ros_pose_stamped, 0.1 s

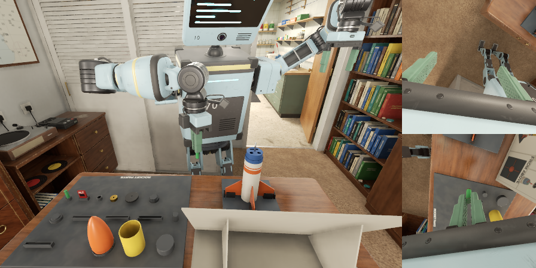R 432 -180 231, -1 1 -100, 98 20 0, 9. L 316 392 421, 0 0 -100, 0 -100 0, 110. Base. Camera 910 -275 521, -87 20 -45, 23 97 -2
right_pose: {position: {x: 0.4322, y: -0.1803, z: 0.2311}, orientation: {x: -0.631, y: -0.776, z: 0.000, w: 0.004}}
right_gripper: {position: 0.0091}
left_pose: {position: {x: 0.3165, y: 0.3915, z: 0.4206}, orientation: {x: -1.000, y: 0.000, z: 0.000, w: 0.001}}
left_gripper: {position: 0.1100}
base: {forward: 0.0000, left: 0.0000, turn_left: 0.000}

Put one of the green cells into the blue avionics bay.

right_pose: {position: {x: 0.4470, y: -0.1261, z: 0.2531}, orientation: {x: -0.604, y: -0.797, z: 0.000, w: 0.004}}
right_gripper: {position: 0.0000}
left_pose: {position: {x: 0.3164, y: 0.3918, z: 0.4205}, orientation: {x: -1.000, y: 0.000, z: 0.000, w: 0.000}}
base: {forward: 0.0001, left: 0.0000, turn_left: 0.000}
